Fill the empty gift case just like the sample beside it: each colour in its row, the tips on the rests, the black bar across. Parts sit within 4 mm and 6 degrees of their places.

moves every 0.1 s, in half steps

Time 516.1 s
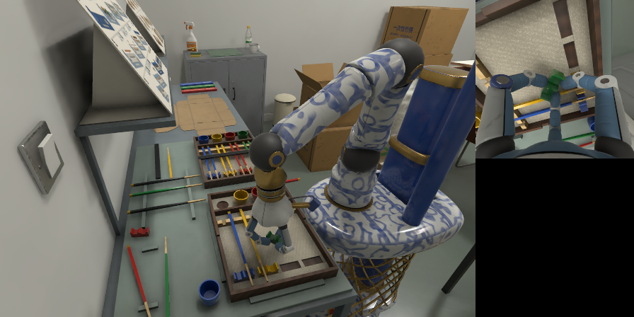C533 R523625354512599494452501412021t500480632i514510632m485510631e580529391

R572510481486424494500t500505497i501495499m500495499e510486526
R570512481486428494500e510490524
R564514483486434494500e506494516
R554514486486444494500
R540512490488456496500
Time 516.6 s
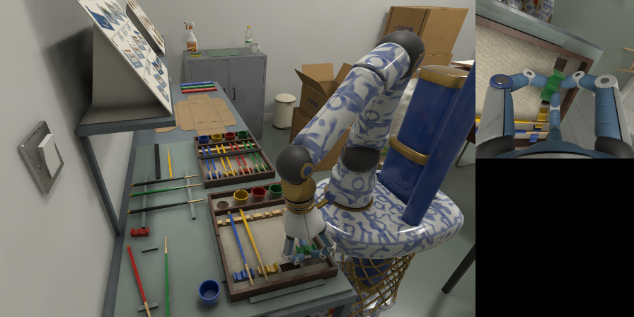C533 R541629349521597492512489401021t500479632i515509632m485509632e583527397

R528510494492470498500
R518510496496482498500
R512510496498490498500
R504508498498494500500
hold
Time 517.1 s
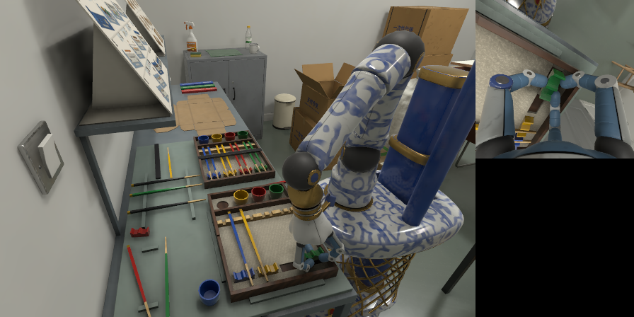C533 R544631348523597492525486404021t500479632i515509632m485509632e583527397

hold
hold
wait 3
R502504496502502498500t500506496
R504508494502502496500
R502508496
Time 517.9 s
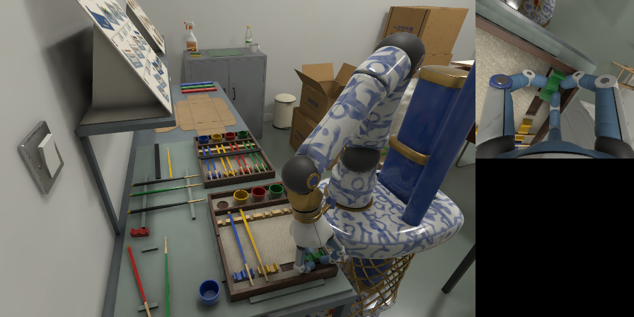C533 R545632347525597492524486404021t500479632i515509632m485509632e583527396

R500506500
R496504502t500507496i500495498
R492502502
R494500502
hold
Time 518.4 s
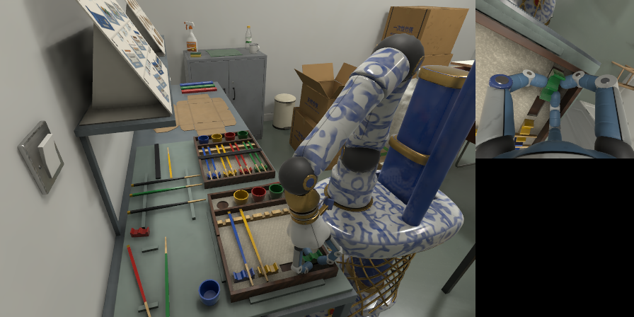C533 R544633348525597492524486404021t500479632i515509631m485509632e582528395

R500496500
hold
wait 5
Rt500504498i500498499m500497499
Rt500499500i499500500m501500500
Ri501500500m499501500
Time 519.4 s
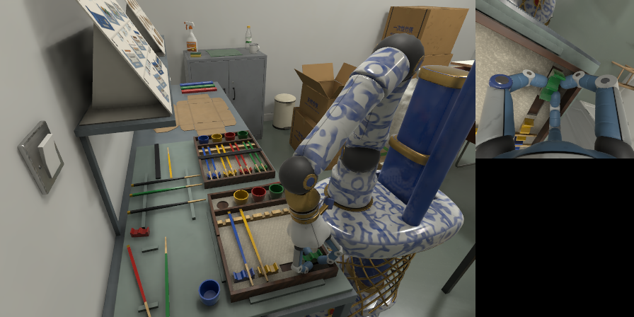C533 R544633347525597492524486404022t500479632i515509631m485509632e582528395

Rt500498500i502501500m498501500
Rt500498500i503501500m497501500
Rt500497500i504502500m496501500
Rt500496500i505502501m495502501
Rt500498500m495502501
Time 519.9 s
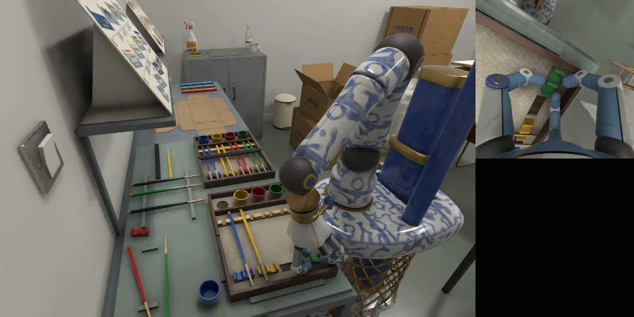C533 R544633347525597492524486404030t500475633i519511632m481511632e582528395

Ri503502501
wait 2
Ri501500500m499501500
hold
Rm498502500
hold
R502496500
R502492498m499502501
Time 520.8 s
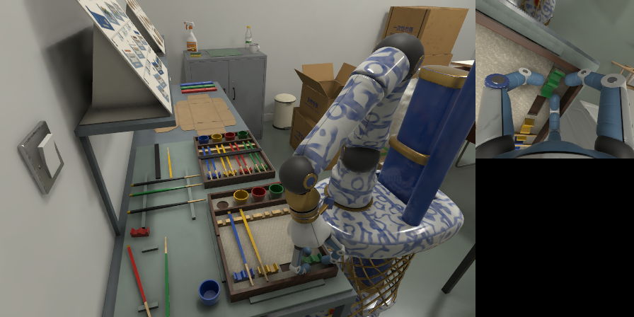C533 R544632348524597492524486404036t500474633i522513632m477513632e582527395

R500486498
R500482498
R500484500
R500492500m501500500
Rm501499500
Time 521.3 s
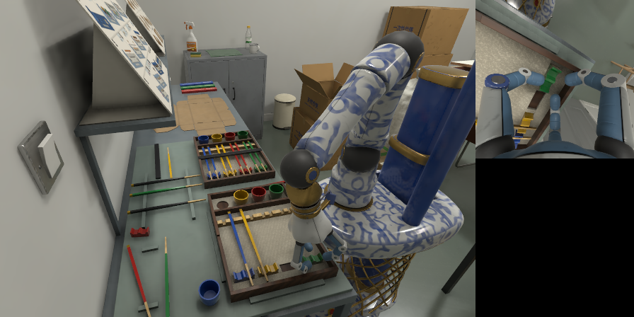C533 R544629347524597492524486404037t500474633i522513632m477514633e583527397

hold
hold
R490492500502506500500t500505500i496498500m504497500
R476486498504514500500
R456484496506522502500i496498500m505497500
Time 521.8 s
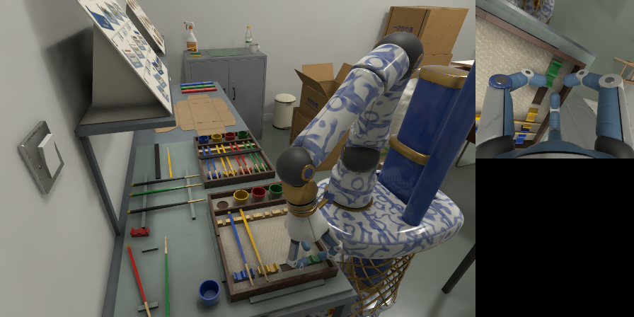C533 R540627347524597493517488402029t500478633i519511632m481511633e582527396

R434486493510532506500t500503500i496498500m505497500
R412490493512544506500t500503500i496498500e480524454
R396494491512554508500t500503500i497498500e470532444
R386496489512560510500t500499500i499499500m502499499e462540444
R380498491510562510500t500502498i496498498m505497497e452548444
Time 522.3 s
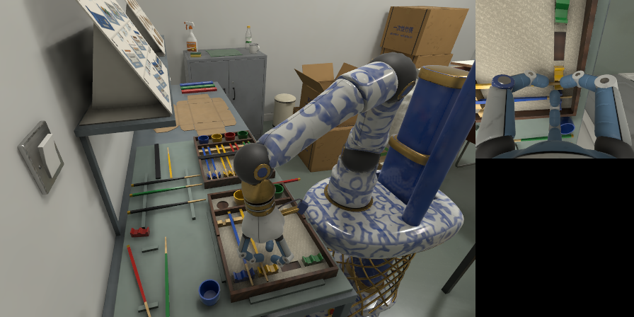C533 R513625344514599495470499404020t500480633i515509632m485509633e574535384

R378502491508564510500t500500499i499500500m501499500
R376504489508564512500t500503499i497498498m503498498
R374508489506564512500t500501501i501500501m498501501
R376512491504564512500
R382514491502562512500
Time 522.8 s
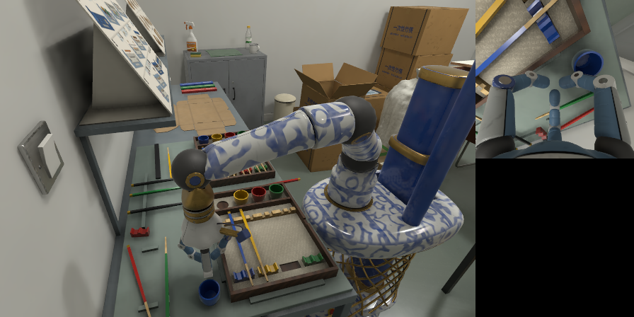C533 R479627342503600497421500438017t500483632i514508632m486508632e555553372

R390516491502558512500
R406520491500548512500
R426522493498538510500
R450520494498528508500
R466518496498518506500
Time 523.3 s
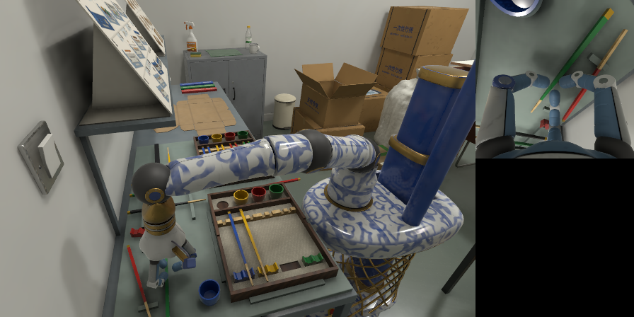C533 R459632340494600499404494471018t500482632i514508632m486508632e538571373

R482512498
R492510498498504502500
hold
hold
hold
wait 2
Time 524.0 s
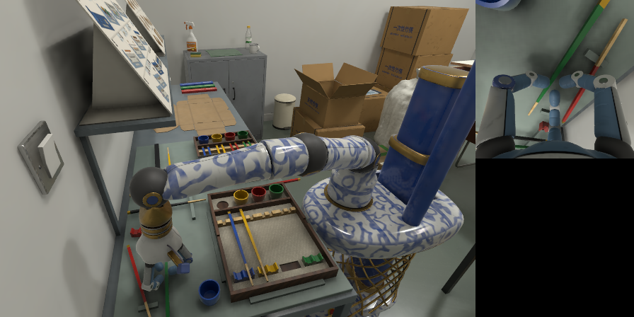C533 R457634339493600498404493474018t500482632i514508632m486508632e536574373

hold
R500504500500498500500
R502508500
R502512500
R500512500
R500510500
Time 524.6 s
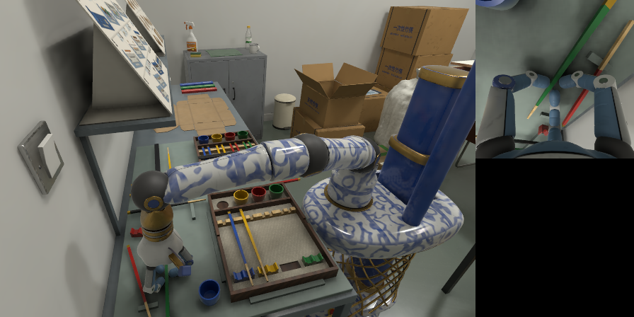C533 R457636339493600498404493473018t500482632i514508632m486508632e536574373

R500506500
R500504500
R500504500t500500501
hold
Rt500499502
Rt500501501i498499500m502499500
Rt500503501i496498500m504498500
Rt500504501
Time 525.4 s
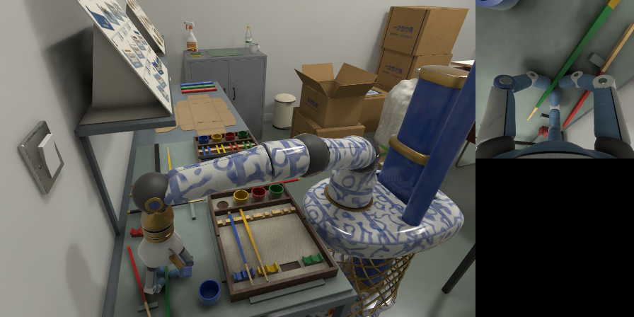C533 R458637339493600498404493473015t500484631i513507633m487507632e536574372

Ri496498500m504498500
Rt500499501i496497500m504498500
Rt500498501i496497500m504497500
Ri496497500m504497500
Ri495497500m504497500
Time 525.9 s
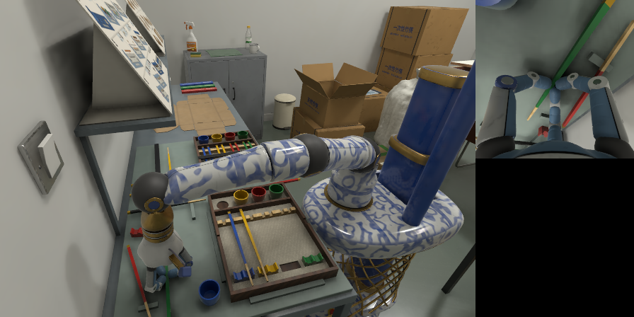C533 R457637339493600498404493473006t500485632i508505633m492505633e536574372

Rm504497500
Rt500502499i497498497m503498497
Rt500506497i492495493m508495493
Rt500510494i487493488m512493488
Rt500510494i487492488m513492488
Rt500511494i487492489m513492489
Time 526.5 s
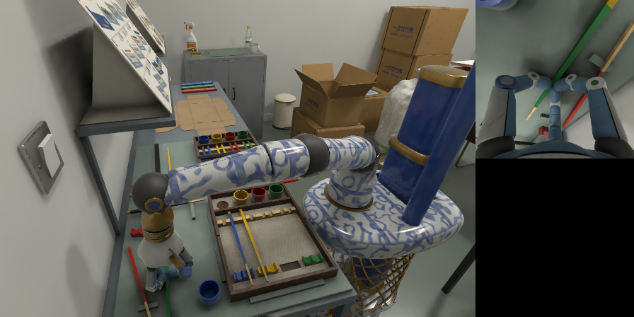C533 R458637339493600498404493473003t500486631i506504632m494504632e536574372

hold
hold
R498490500t500510494
R500476500502498502500e504496498
R512462504502488500500e514482496
R524456508500476498500e524464498
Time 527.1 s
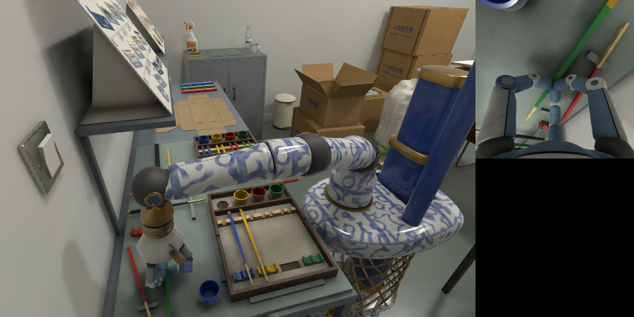C533 R458632339493600498405493469003t500486632i506504632m495504632e538572372

R534458514500462498500
R546464516502450498500
R560470520504440498500
R566476523504432496500
R570480525504426496500
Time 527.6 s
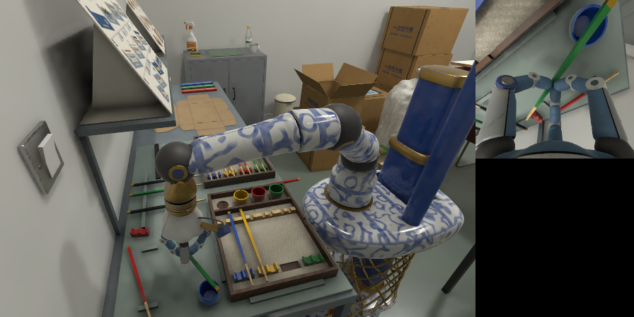C533 R472623344496600497431495428003t500486632i506504632m495504632e551555373

R570484527502424496500
R572488525502424496500e550446526
R572492525502426496500
R570494525502426496500
R570496527500424496500
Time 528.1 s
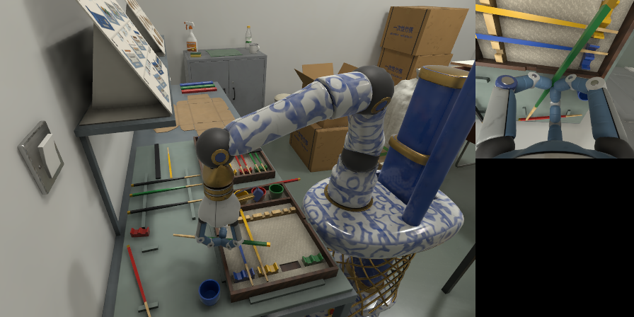C533 R492620352500600497496497400003t500486632i506504632m495504632e565539382

R570498525500424496500
R570500525500426496500
R570502525498426496500e534468546
R570502525498426496500e534472546
R570502527498426496500e530474550
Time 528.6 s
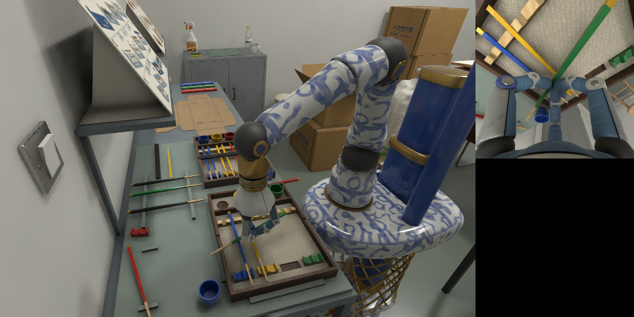C533 R511621359505600497563495422003t500486632i506504632m495504632e575528396

R570504527496424496500e528476552
R568506527494424496500e528480550
R570508525494426496500
R566510525496430496500
R562510523496434496500
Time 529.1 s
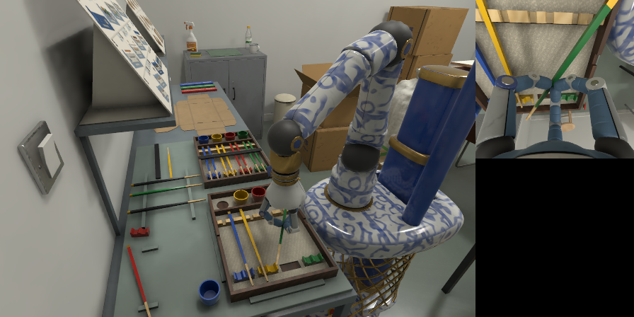C533 R530623367509600498598491482003t500486632i506504632m495504632e583523411

R554512520494442496500
R544512518496452498500
R532510512498466498500
R522510508498478498500
R512508506498488498500
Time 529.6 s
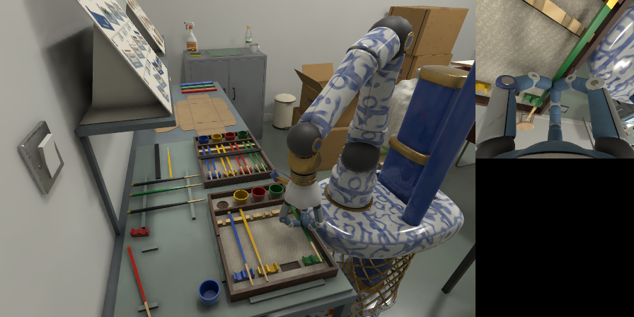C533 R541626371511599498597489523003t500486632i506504632m495504632e587522418

R506508504498494498500
hold
hold
hold
hold
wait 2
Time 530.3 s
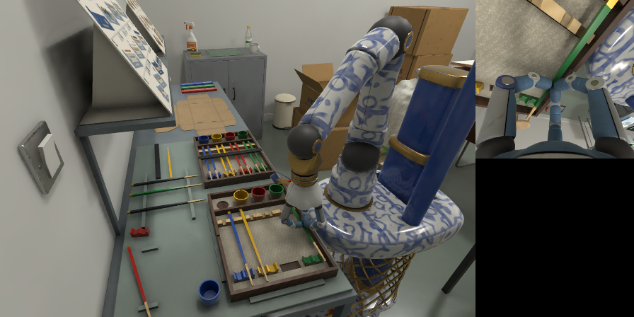C533 R542627371512599498596489525003t500486632i506504632m495504632e587522418

R500504498502496496500
R498510498504496494500
R498514498502498496500
R500514502
R500512502
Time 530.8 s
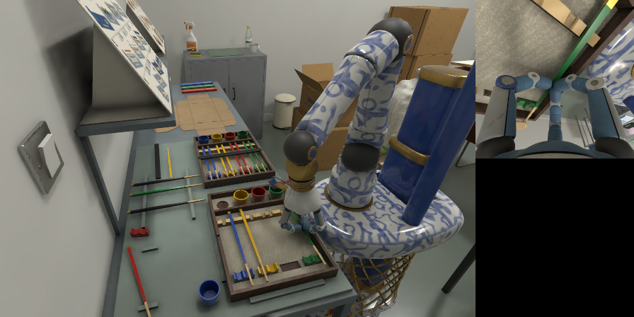C533 R542630371515599500595485527003t500486632i506504632m495504632e585522414

R500508500
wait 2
R500500500
hold
Rt500508496i490494492m510494492
Rt500503499i496498498m504498498
Rt500499500i501500500m499500500
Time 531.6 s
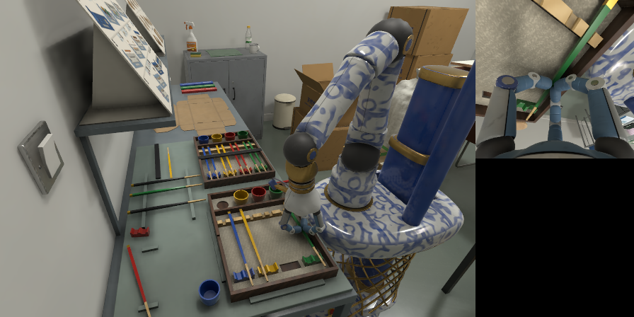C533 R542631371515599499595485527003t500486632i506505633m494505632e585522413

Rt500498500i501500500m499500500
Rt500497499i502501499m498501499
Rt500497500
Ri502502500m498502500
Rt500501500i502502500
Rt500502500i503502500m499501500
hold
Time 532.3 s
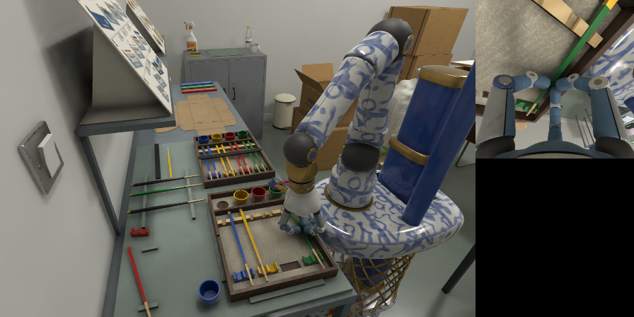C533 R542631371515599500595485527009t500484632i509506631m491506632e585522413

hold
Ri502501501
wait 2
R498494500i501501502
R498486500
R498480500i503501500m496502500
R500478500
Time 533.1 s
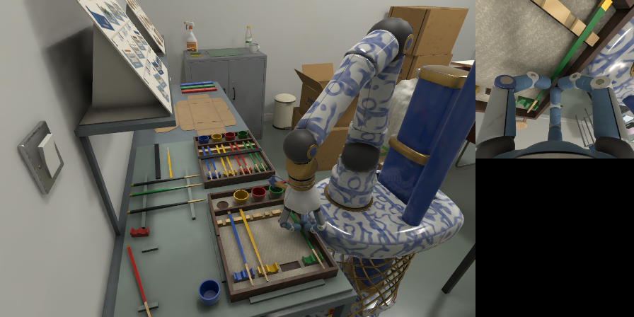C533 R542629371515599500595485527010t500485632i511508633m491506632e585522415

R500474500t500500501m496501501
R500470500i501500500
R500476500
R500484500
hold
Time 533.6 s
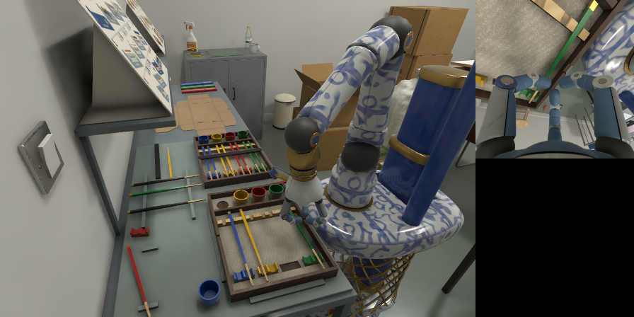C533 R542622371515599499595485527015t500485633i513508632m487507633e587521418

R500498500
hold
hold
B500502500
B500509500
B500519500
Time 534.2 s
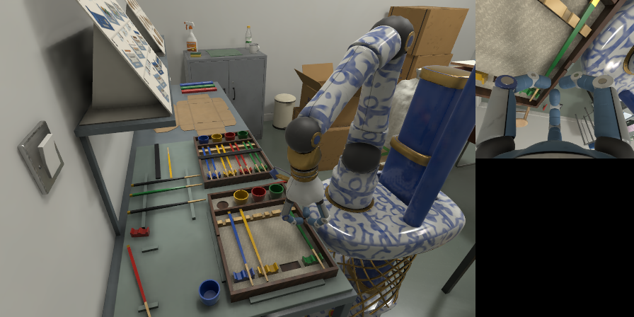C533 R543622369515599499595485527015t500485633i513508632m487507633e587521417

B499528500
B499535499
B499540499
B500544499
B500546499
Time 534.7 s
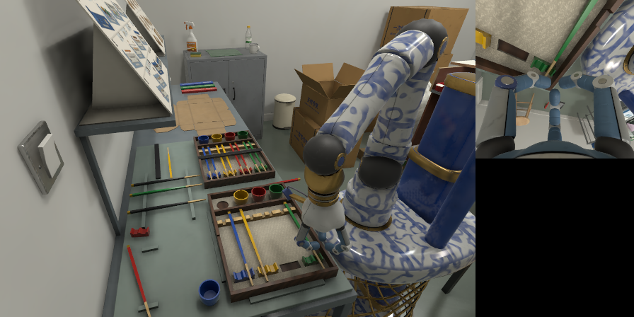C533 R548622348515599499595485527015t500485633i513508632m487507633e593521398

B499545499
B499541500
B499536500
B499529500
B500520499
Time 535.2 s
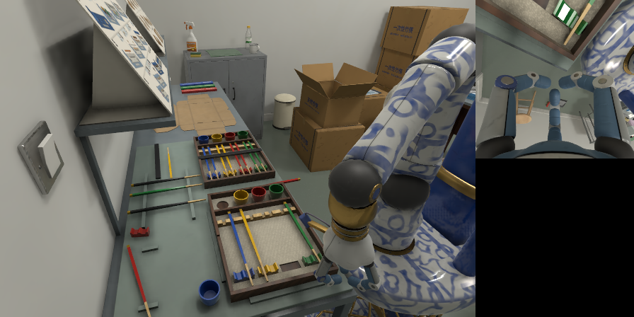C533 R554622329515599500595485527015t500485633i513508632m487507633e599521378

B500510500
hold
hold
hold
hold
hold
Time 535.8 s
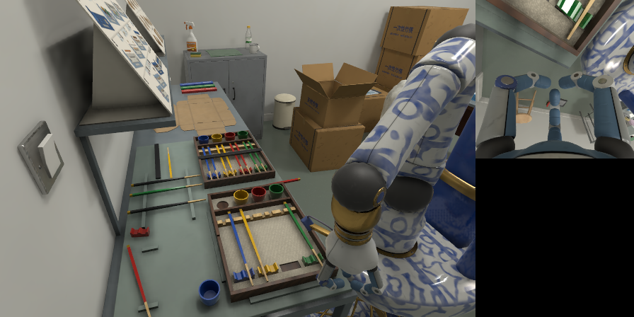C533 R554622328515599499595485527015t500485633i513508632m487507633e600521375

R490494504502502502500t500495500i505502500m495503500
R476488510502504502500t500489500i510505500m490506500
R458488518504506504500t500484501i514508500m486508500
R442492526506508506500t500484505i516509507m484509507
R422492533508512510500t500483511i513508511m486508511
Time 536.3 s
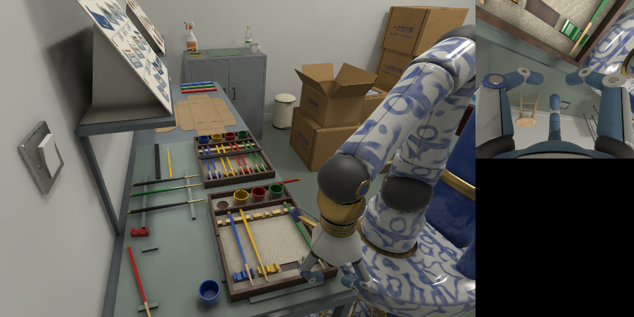C533 R546620332512599502597487522044t500470634i526515634m474515634e598522373

R406494541508514512500t500488511i510506511m489506511
R394496547510516514500i507504507m494504507
R388498549510518514500m497502503
R386498549510518516500t500499501
R386500549510518516500t500500499
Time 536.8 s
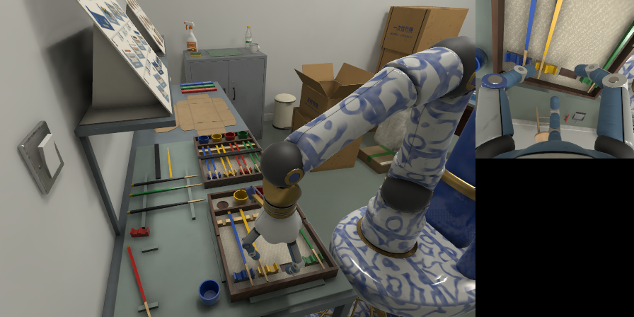C533 R516619344502600509600498506070t500458646i538522645m463522645e587526363

R386500549510518516500t500499499
R384502549508516518500e442532462
R386502551508516518500e440536466
R386502551508518518500e434542475
R384504549508518520500e430546483
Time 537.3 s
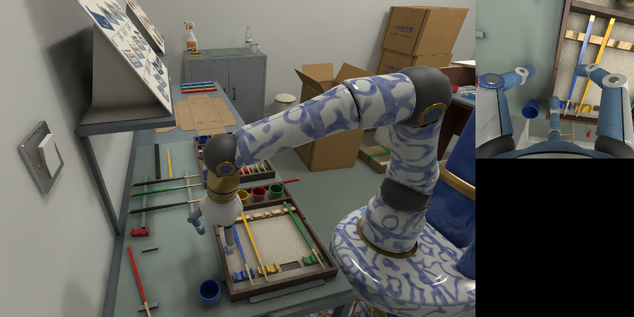C533 R485619358490598518599512490071t500457645i538522645m463522645e569535354

R384504549506516520500e428550489
R384504549506516520500
R384506551506516520500
R390508549504516520500
R398508545504516518500
